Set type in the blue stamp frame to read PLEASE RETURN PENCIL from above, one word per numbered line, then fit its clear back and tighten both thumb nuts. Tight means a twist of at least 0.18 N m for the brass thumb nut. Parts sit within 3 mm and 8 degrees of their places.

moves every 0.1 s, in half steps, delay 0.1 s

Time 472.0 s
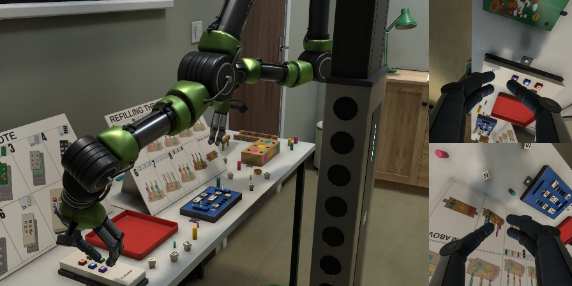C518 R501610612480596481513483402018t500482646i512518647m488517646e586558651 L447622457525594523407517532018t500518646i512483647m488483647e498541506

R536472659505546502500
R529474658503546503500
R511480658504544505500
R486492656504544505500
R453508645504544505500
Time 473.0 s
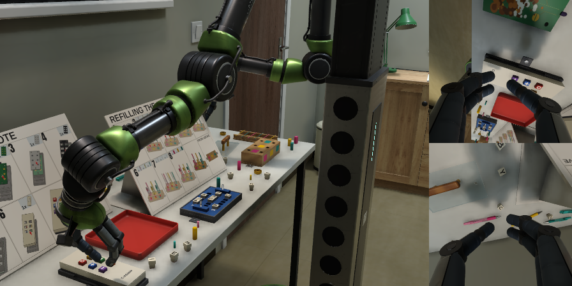C518 R488610670469595499454484413018t500482646i512518647m488517646e586558648 L447622457525594523407517532018t500518646i512483647m488483647e498541506

R378552594501526506500
R386566586
R409586566501506502500
R436600543
R467588520
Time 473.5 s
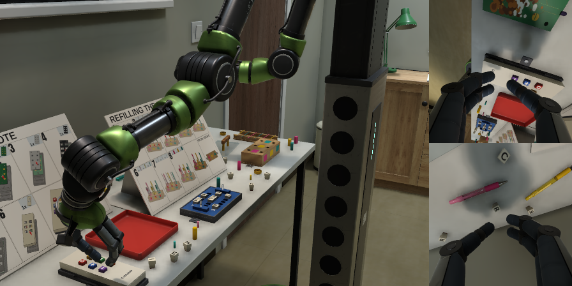C518 R465623687467594504442483420018t500482646i512518647m488517646e559556653 L447622457525594523407517532018t500518646i512483647m488483647e498541506

R487564506
R498534501
hold
hold
hold
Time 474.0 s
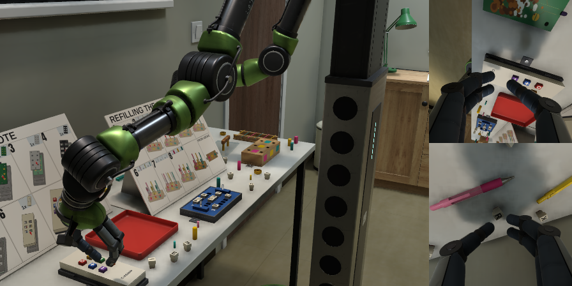C518 R462634689466594505442483420018t500482646i512518647m488517646e552554655 L447622457525594523407517532018t500518646i512483647m488483647e498541506

R500500500
R502508499499502503500
R501516497
R504524498
R504526498500502500500
R503518501
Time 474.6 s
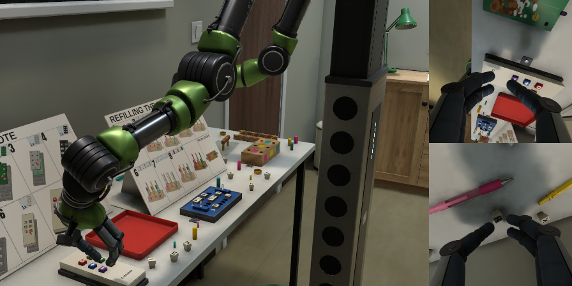C518 R462636688465594505441482421018t500482646i512518647m488517646e551553655 L447622457525594523407517532018t500518646i512483647m488483647e498541506

hold
hold
R503500501
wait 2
Rt500505500i500495500m500495500
hold
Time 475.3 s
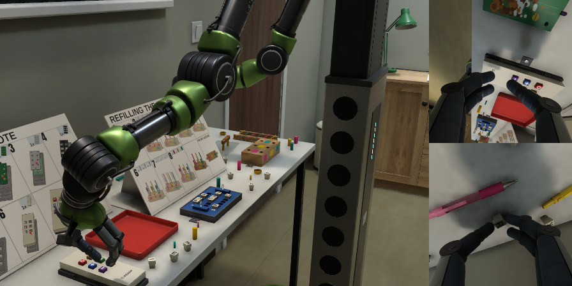C518 R462639688466594505441483421018t500482646i512518647m488517646e550553655 L447622457525594523407517532018t500518646i512483647m488483647e498541506

Rt500505500i500495500
Rt500505500i500495500m500495500
Rt500500499i500500499m500495500
Ri500500499m500495500
Rt500499499i500500499m500495500
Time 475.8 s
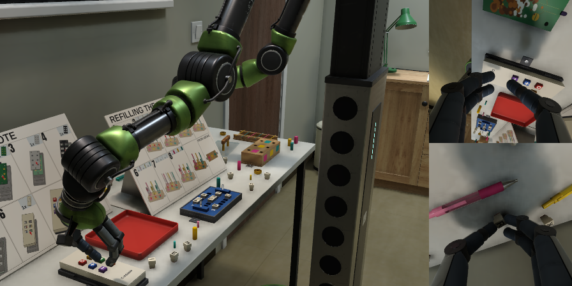C518 R462638688466594505441483421009t500486646i512514647m488510647e550553655 L447622457525594523407517532018t500518646i512483647m488483647e498541506

Rm500498500
Rt500504499i500497499m500499499
Rt500505499i500496499m500499499
hold
hold
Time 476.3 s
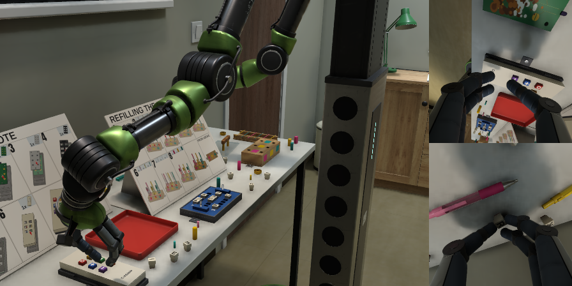C518 R462639688466594505441483421007t500487645i512515647m488506646e550553655 L447622457525594523407517532018t500518646i512483647m488483647e498541506

Ri500495498
hold
R503492501
R503482501
R502450499501502502500
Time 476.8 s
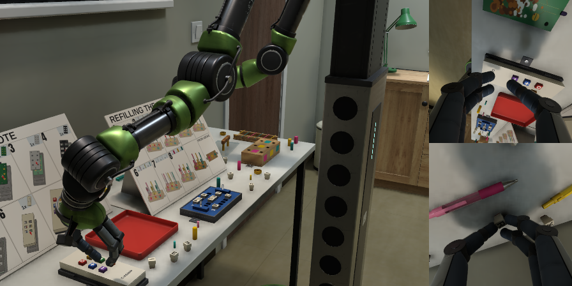C518 R462638689466594505441483421006t500487645i512515646m488506646e550553655 L447622457525594523407517532018t500518646i512483647m488483647e498541506

R500404500501506502500
R500366500503514505500
R504344500501524511500
R509340496499532518500
R515340491497538526500
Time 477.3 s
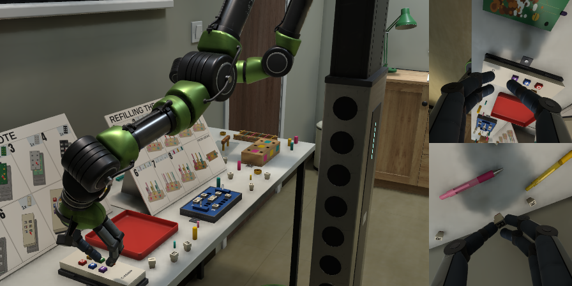C518 R462619689463593508436482425006t500487645i512515646m488506646e555555653 L447622457525594523407517532018t500518646i512483647m488483647e498541506

R532350474495540531500
R556366454492540535500
R583394433487538535500
R605426414483536534500
R617452402478534534500
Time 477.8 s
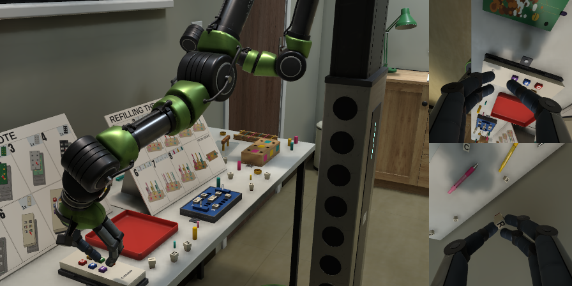C518 R469589682448584517424464445006t500487645i512515646m488506646e567557650 L447622457525594523407517532018t500518646i512483647m488483647e498541506

R620470394473532532500
R614478385468532530500
R600486374461534525500
R580492364454534519500
R558500354449536513500
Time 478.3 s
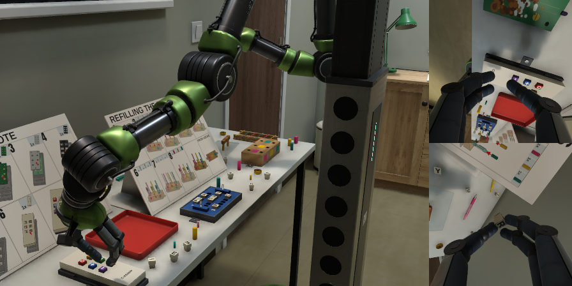C518 R491582660434573517425439473006t500487645i512515646m488506646e596557649 L447622457525594523407517532018t500518646i512483647m488483647e498541506

R540506349447538505500
R528510346446540497500
R520512343448542489500
R515512341451544481500
R514512339456546472500
